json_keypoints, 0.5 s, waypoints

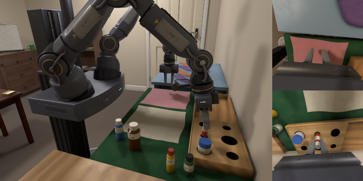R 604 -142 87, 20 0 -98, 0 100 0, 18. L 392 324 58, 0 0 -100, 100 -2 0, 28. Base. Camera 559 -694 418, -33 87 -37, 94 34 -4
{"right": {"points": [579.4, -141.4, 204.1, 603.6, -160.4, 86.6, 603.7, -122.8, 86.6]}, "left": {"points": [391.9, 323.9, 178.3, 415.8, 323.4, 58.3, 367.8, 324.2, 58.4]}, "base": [0.0, 0.0, 0.000]}

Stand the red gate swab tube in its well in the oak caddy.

{"right": {"points": [578.9, -140.9, 192.0, 603.5, -157.4, 74.7, 603.8, -125.8, 74.6]}, "left": {"points": [391.3, 324.1, 178.2, 415.2, 323.7, 58.2, 367.2, 324.4, 58.2]}, "base": [-0.8, -0.8, 0.000]}
